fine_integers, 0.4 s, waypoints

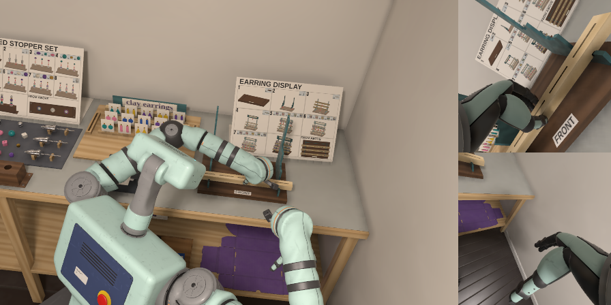R 358 -351 195, -23 13 -96, 84 -48 -26, 81, tips 13 -10 103, 18 89 104, 3 90 105. L 639 2 63, -2 27 -96, -81 -56 -14, 18, tips 13 -24 104, 18 -54 105, 3 -54 106. Base. Camera -275 -558 1089, 62 44 -65, 65 -75 11
35757,-35113,19457,-25116,-14584,1936,8060,1263,-1036,10330,1783,8900,10427,340,8964,10528,63854,151,6331,-25831,13257,2044,1764,1350,-2389,10429,1789,-5427,10527,258,-5398,10570,0,0,0

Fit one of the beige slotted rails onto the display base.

35736,-35090,19472,-25132,-14588,1951,8060,1258,-1031,10331,1785,8896,10429,337,8960,10529,63535,-83,6219,-25836,13267,2057,283,1251,-3389,10129,1700,-4853,10351,283,-4989,10436,-7,2,0
